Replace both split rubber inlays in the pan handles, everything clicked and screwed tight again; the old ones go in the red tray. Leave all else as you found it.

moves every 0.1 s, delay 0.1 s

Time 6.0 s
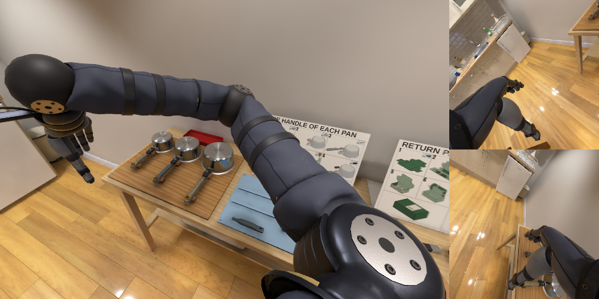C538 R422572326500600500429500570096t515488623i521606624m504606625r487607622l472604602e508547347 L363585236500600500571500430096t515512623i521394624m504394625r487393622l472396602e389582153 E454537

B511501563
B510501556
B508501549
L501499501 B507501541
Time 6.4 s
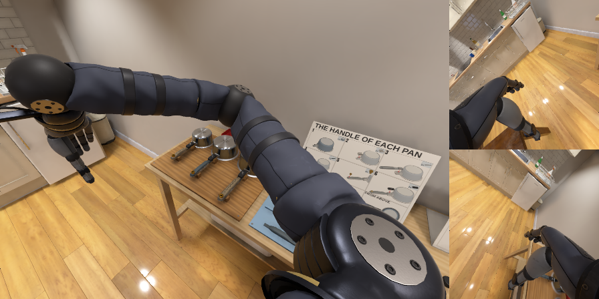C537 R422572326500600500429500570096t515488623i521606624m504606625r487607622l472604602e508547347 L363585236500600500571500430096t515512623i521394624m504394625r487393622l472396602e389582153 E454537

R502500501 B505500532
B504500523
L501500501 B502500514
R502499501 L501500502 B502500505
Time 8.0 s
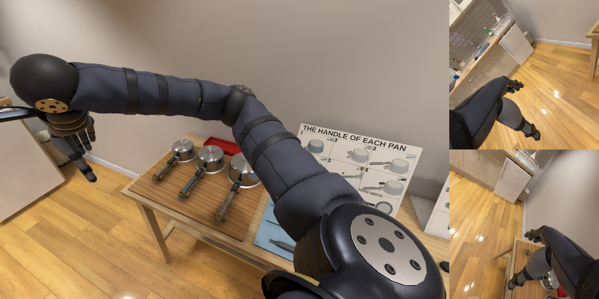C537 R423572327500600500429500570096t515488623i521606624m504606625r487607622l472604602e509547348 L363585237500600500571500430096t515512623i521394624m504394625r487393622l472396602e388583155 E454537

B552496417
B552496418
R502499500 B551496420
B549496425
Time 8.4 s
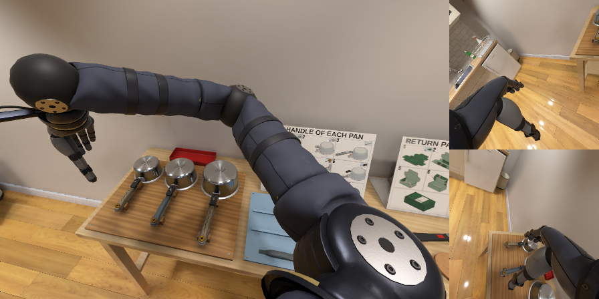C538 R423572327500600500429500570096t515488623i521606624m504606625r487607622l472604602e509547347 L363585237500600500571500430096t515512623i521394624m504394625r487393622l472396602e388583155 E454537

B545496430
B542497436
B538497443
R501499498 B533498451
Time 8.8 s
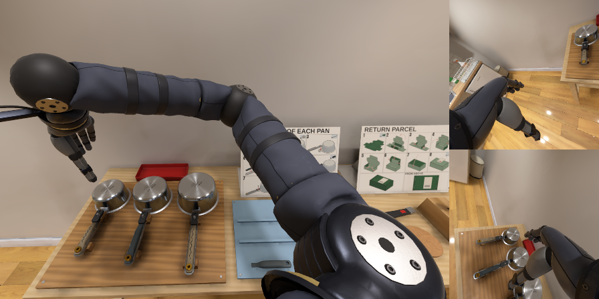C538 R423572327500600500429500570096t515488623i521606624m504606625r487607622l472604602e509547347 L363585237500600500571500430096t515512623i521394624m504394625r487393622l472396602e388583154 E454537

L501500498 B527498460
B521498469
B514499478
R501499498 B508499489
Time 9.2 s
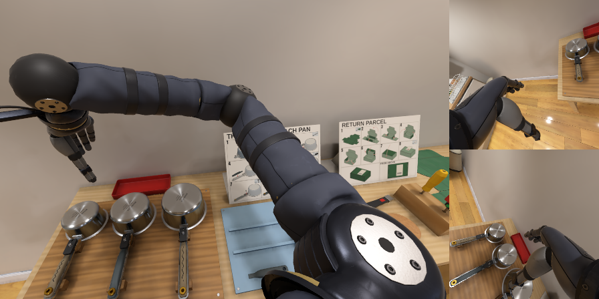C538 R423572327500600500429500570096t515488623i521606624m504606625r487607622l472604602e509547347 L363585236500600500571500430096t515512623i521394624m504394625r487393622l472396602e388583154 E454537

R500499497 L501499497
hold
hold
hold
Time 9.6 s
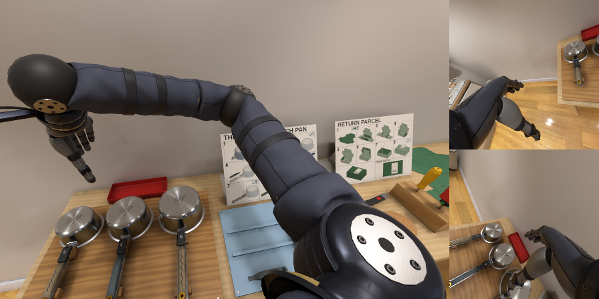C537 R422572326500600500428500570096t515488623i521606624m504606625r487607622l472604602e508547347 L363585236500600500571500430096t515512623i521394624m504394625r487393622l472396602e388582154 E454537

hold
hold
hold
hold
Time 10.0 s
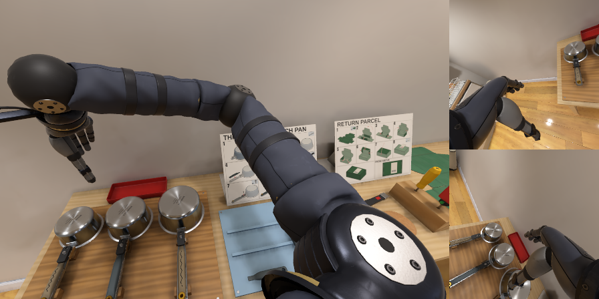C538 R422572326500600500429500570096t515488623i521606624m504606625r487607622l472604602e508547347 L363585236500600500571500430096t515512623i521394624m504394625r487393622l472396602e388582154 E454537

B500500500 E506502
E528510
E557521
E580530
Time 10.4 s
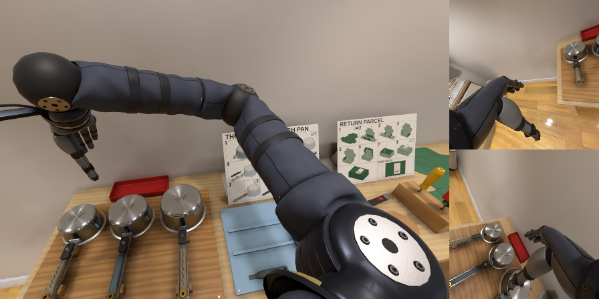C538 R425572329500600500431500572096t515488623i521606624m504606625r487607622l472604602e512547347 L363584241500600500569500428096t515512623i521394624m504394625r487393622l472396602e386582157 E456538

E582531
E561523
hold
hold
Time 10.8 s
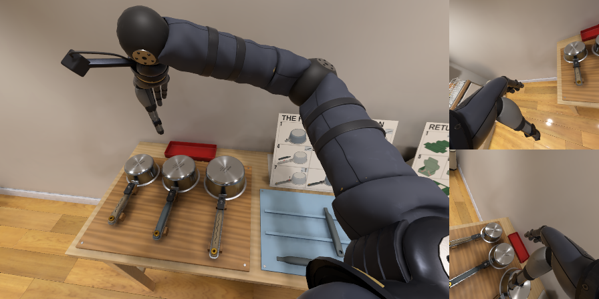C545 R461569348500600500457500590096t515488623i521606624m504606625r487607622l472604602e549544339 L375582284500600500543500410096t515512623i521394624m504394625r487393622l472396602e370580198 E474545

hold
hold
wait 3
Lm500503500
Li498500500m500520498r500513502l500503502
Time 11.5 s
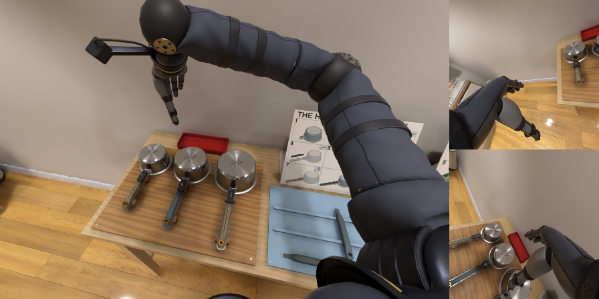C546 R467569350500600500461500592096t515488623i521606624m504606625r487607622l472604602e554544336 L377581290500600500539500408096t515512623i521394624m504394625r487393622l472396602e369579205 E477546

Li496500500m500547483r501546492l502524507
Li495500500m502556459r502561468l506556494
Lm502539454r502549450l507561465
Li498500500m502515467r501520456l504538454
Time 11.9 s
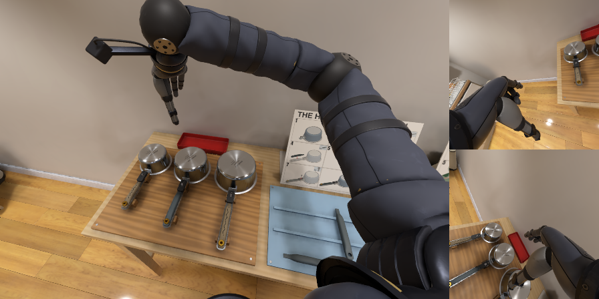C546 R467569350500600500461500592096t515488623i521606624m504606625r487607622l472604602e554544336 L378581290500600500539500408075t515512623i517395624m505450597r488450602l476439605e369579205 E477546

Lr501504476l501509465
Ll500500488
Rt500501501i500499501m500498500r500498500l500499501 Lt500499500i500502500r501500496l501499495
R510501501500502500500t500510501i500490501m500490500r500490500l500493504 L507502504500501497500t500490501i500510501r500500498
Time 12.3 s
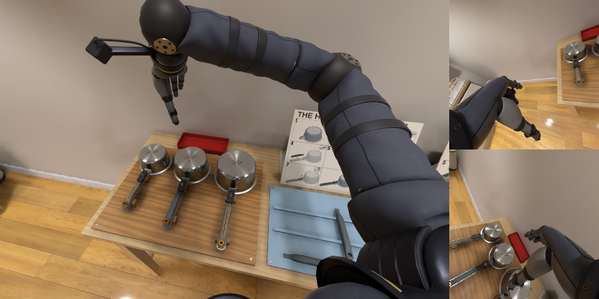C546 R467569350500600500461500592096t515488623i521606624m504606625r487607622l472604602e554544336 L377581290500600500539500408072t515512623i516395624m506456575r490460568l478462562e369579205 E477546

R523503502500505500500t500512501i500487501m500488500r500488500l500492504 L517504510501503494500t500491501
R538504503500508500500t500508501i500488500m500488500r500488500l501492504 L528507516501505490500t500492501i500508501
R549505505500510500500t500506500i500495500m500495500r500495500l500497501 L536509521501506486500t500496501
R555506505500511500500t500502500i500499500m500499500r500496500l500498501 L540510524502507484500t500489501i500512501m500500498r500500499l500500498
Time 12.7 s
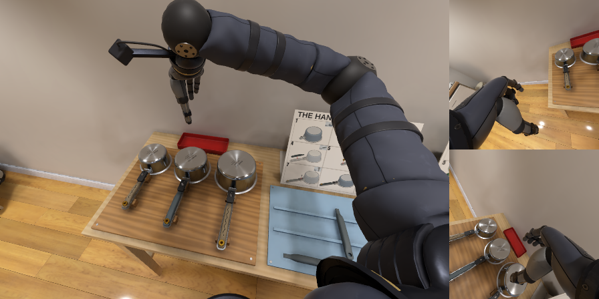C546 R479570351500600500469500595078t515499624i521591625m504593625r488593622l472596607e561545336 L386584295511599501534497406057t515502624i516406625m506456575r490460566l479461560e370582209 E477546

R556506505500511500500t500513501i500495501m500498500l500497501e548504488 L542511525502507484500t500498500i500501500m500500499r500500499l500500499
R555506505499511500500t500502500i500499500m500499500 L542512525502507484500t500490500i500511500m500500499r500500499l500500499
R555506505499512499500t500511500i500494500m500496500 L541512524502507483500t500503499i500495499m500500501r500500501l500500501
R555506504500512499500t500496499i500502499m500499500 L541512524502507483500r500500501
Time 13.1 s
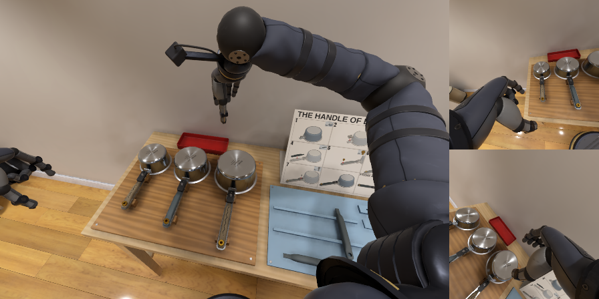C546 R502572354499600500485500599068t515507625i521588626m504591625r488591622l472592608e581548331 L405588306535594501523493403044t515494625i516414626m506456573r490460565l479461559e374591221 E477546

R556506504500511499500i500502500l500499500 L541512525502507483500
R556506505500511500500 L542512525502508484500
R556506505500512500500l500499501 L542513525502508484500
R555506505500512500500l500499501 L542513525502507484500
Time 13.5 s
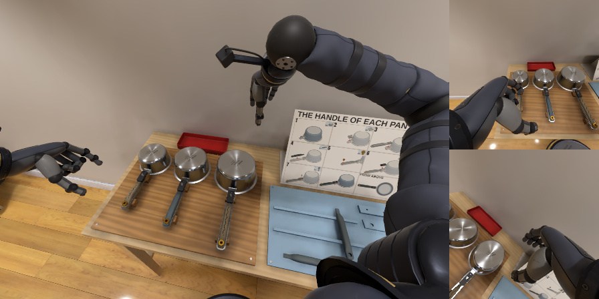C546 R526575356500600500503500600071t515504624i521590626m504590625r488591622l472591608e600551321 L423593316556583498509491401052t515499624i516408625m506456574r490460566l478461560e381600231 E477546

R555506505500511499500 L541513524501506483500
R555507504499511499500l500501500 L541513524501507483500
R555506504500512500500 L542513525502507484500
R555506505500512500500 L543513525502507484500
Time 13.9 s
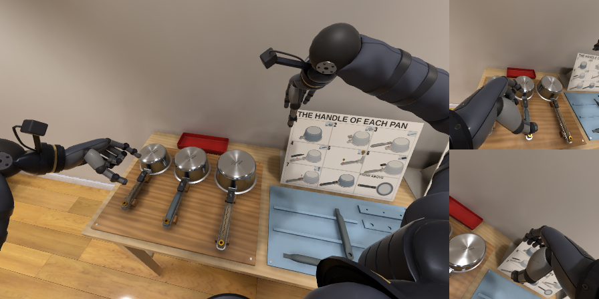C546 R550578357500600500520500598072t515504624i521590626m504590625r488591622l472591609e615554307 L442598327574566492497492400052t515499624i516408625m506456574r490460566l478461560e392609240 E477546

R556506505500512499500 L543513524502507484500
R555506505500511500500 L541513524502506484500
R555506505500511500500 L539512523502506485500
R555506504500512500500 L532509519502505488500
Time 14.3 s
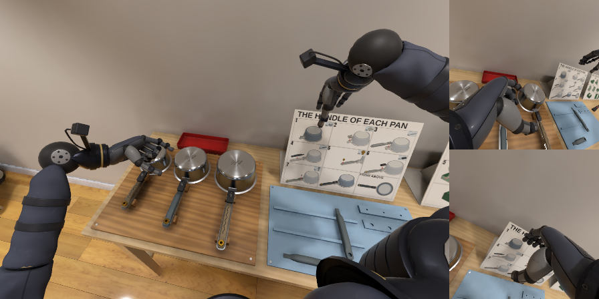C546 R573580360499600500536500593072t515504624i521590626m504590625r488591622l472591609e626554290 L460603337587547485485497401052t515499624i516408625m506456574r490460566l478461560e406616249 E477546

R555506504500512499500e511501471 L523507513501503491500e514501510
R555506504500512499500e509502474 L512504507500501495500e503498504
R555505503501512500500e507501476 L503501503500500498500e499498501
R555506499500512500500 L500500500
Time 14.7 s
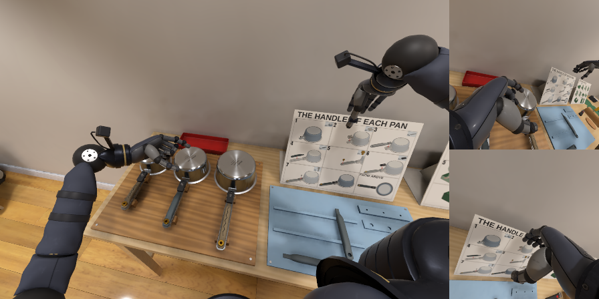C546 R597584361500600500552500585072t515503624i521590626m504590625r488591622l472591609e630554278 L469605342591538482480500402052t515499624i516408625m506456574r490460566l478461560e413617253 E477546

R554506493500512500500
R553507486500512499500
R551507479501512499500
R548506473501512499500e503500466
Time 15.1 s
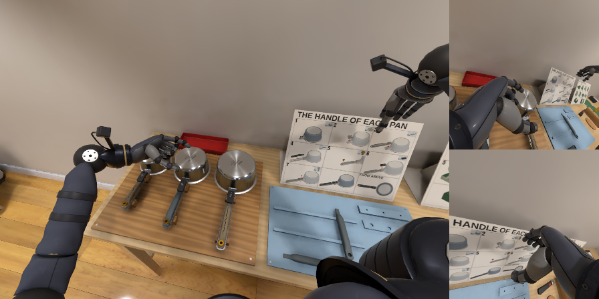C546 R620586358500600500566500575072t515504624i521590626m504590625r488591622l472591609e633554266 L469605342591537482480500402052t515499624i516408625m506456574r490460566l478461560e413617253 E477546

R545505468500512500500e502503464
R543506466500512500500e500502465
R543506465500512500500e499502465
R544506465500512500500
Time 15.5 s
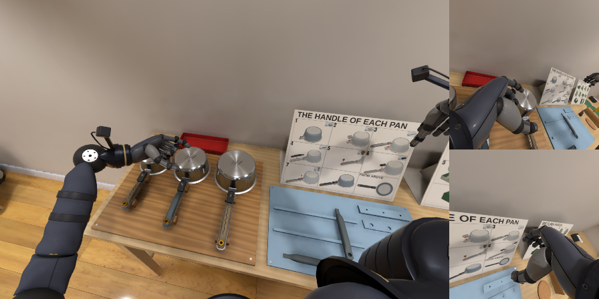C546 R640589344500600500578500562072t515504624i521590626m504590625r488591622l472591609e634554251 L469605342591537482480500402052t515499624i516408625m506456574r490460566l478461560e413617253 E477546

R544506466500511500500
R543507466499511499500
R543506466500512499500
R543506465500512500500e495504479
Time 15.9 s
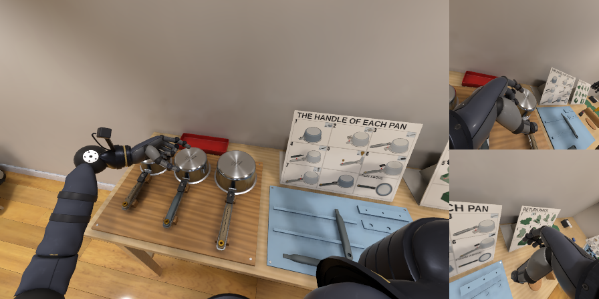C546 R658593330500600500588500548072t515504624i521590626m504590625r488591622l472591609e632555238 L469606342591537482481500402052t515499624i516408625m506456574r490460566l478461560e413618253 E477546

R543506465500511500500
R543506465500511500500
R544506465500512499500
R543506466500512499500
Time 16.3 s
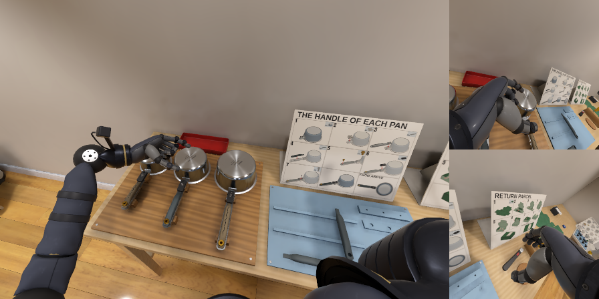C546 R677595315499600500595500532072t515503624i521590626m504590625r488591622l472591609e630555230 L469605342591537482481500402052t515499624i516408625m506456574r490460566l478461560e413617253 E477546

R543506466500512500500
R543506466500511500500
R544506465500512499500e500504500
R544506465500512499500e501506503
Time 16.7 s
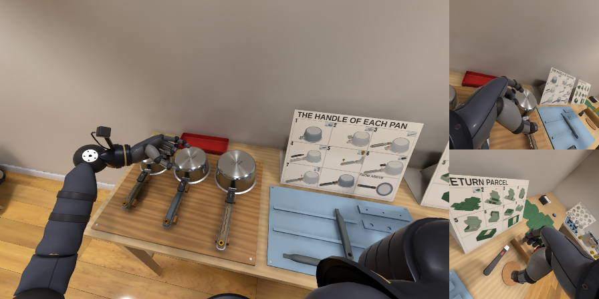C546 R696597300499600501599500516072t515503624i521590626m504590625r488591622l472591609e629556227 L469605342591537482481500402052t515499624i516408625m506456574r490460566l478461560e413617253 E477546

R543506466500511500500
R543506466499511499500
R543506466499512499500
R542506467500512499500
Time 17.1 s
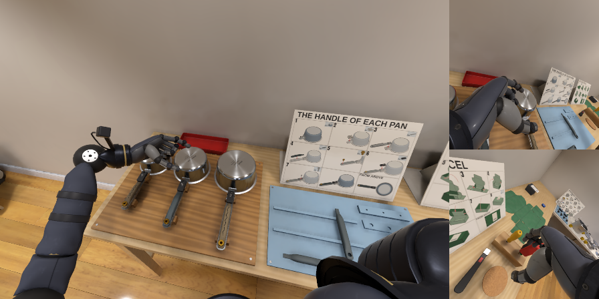C546 R714600285500600500600500499072t515503624i521590626m504590625r488591622l472591609e630557230 L469605342591537482481500402052t515499624i516408625m506456574r490460566l478461560e413617253 E477546

R541506469500511499500
R534504474500509499500
R524503482500506499500
R514501490500504499500
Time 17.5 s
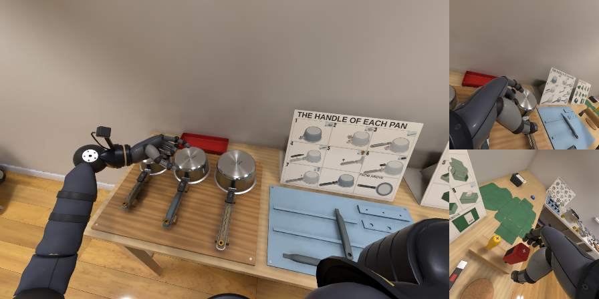C546 R730602272499600501599501484072t515503624i521590626m504590625r488591622l472591609e632557240 L469605342591538482481500402052t515499624i516408625m506456574r490460566l478461560e412617253 E477546

R505500497
hold
hold
hold
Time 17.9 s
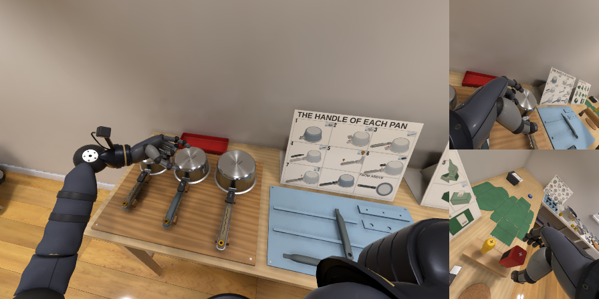C546 R732603271500600501598500481072t515503624i521590626m504590625r488591622l472591609e633557245 L469605342591537482481500402052t515499624i516408625m506456574r490460566l478461560e413617253 E477546

R500510499499500500500t500507500i500496500m500495500r500495500l500495501
R500520498499501500500l500495501
R500526498i500496500m500495500r500495500l500496500
R500528499t500501500i500501500m500499500r500497500l499501499
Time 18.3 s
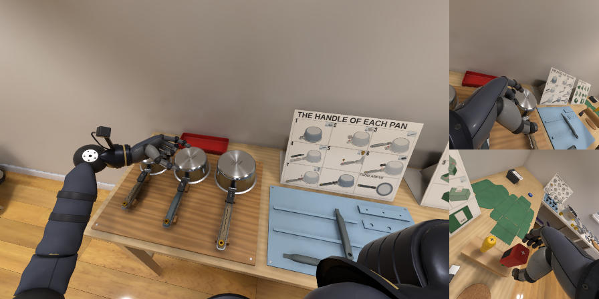C546 R732608270500600500598500481062t515509624i521587626m504586625r488586622l473584611e633559245 L469605342591537482481500402052t515499624i516408625m506456574r490460566l478461560e413617253 E477546

R500529499t500507500i500497500m500498500l499503498
R500527500t500501500l499505498
R500523500t500507500i500496500m500498500l499503498
R500518500t500497500i500499500
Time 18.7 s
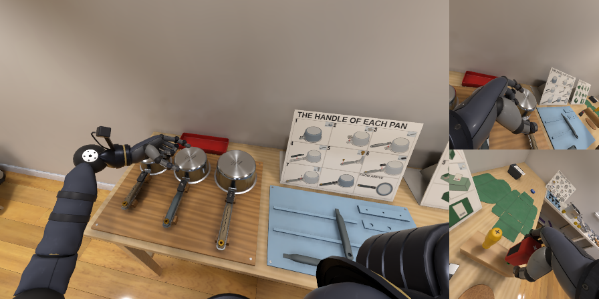C546 R732620270500600500598500480056t515513624i521584626m504584625r488584622l473583611e633566246 L469605342591538482481500402052t515499624i516408625m506456574r490460566l478461560e413617253 E477546

R500510499l499503499
hold
R499499500
hold
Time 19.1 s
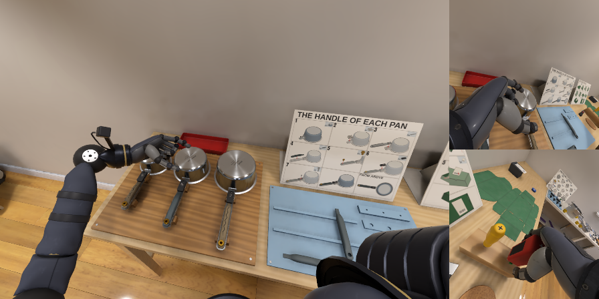C546 R733624270500600500598500481057t515511624i521583626m504583625r488584622l473582611e632568247 L469605342591538482481500402052t515499624i516408625m506456574r490460566l478461560e413617253 E477546

hold
R500500500t500505500i500496500m500496500r500496500l499504498
Rt500506500i500495500m500495500r500495500l499503498
Rm500495500r500495500l499503498
Rt500504500i500500499m500498500r500495500l499503498
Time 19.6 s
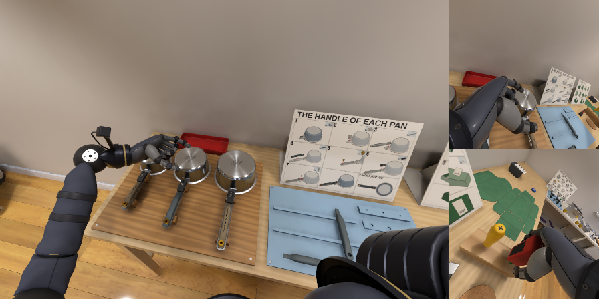C546 R732624270500600500598500480052t515514624i521580626m504581625r488581622l473583611e632568247 L469605342591537482481500402052t515499624i516408625m506456574r490460566l478461560e413617253 E477546

Rt500504500i500501500m500501500r500495500l499504498
Rr500495500l499504498
Rt500503500r500495500l499508498
Rt500503500r500500499
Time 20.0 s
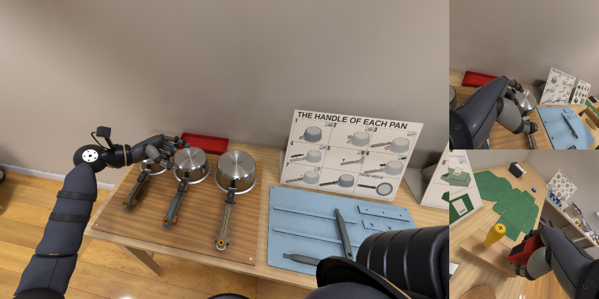C546 R732624270500600500598500480047t515519624i521580625m504580625r488576622l473582611e632568247 L469605342591537482481500402052t515499624i516408625m506456574r490460566l478461560e413617253 E477546

Rt500503500r500501500
Rt500503500r500501500
Rt500503500
hold
Rt500502500
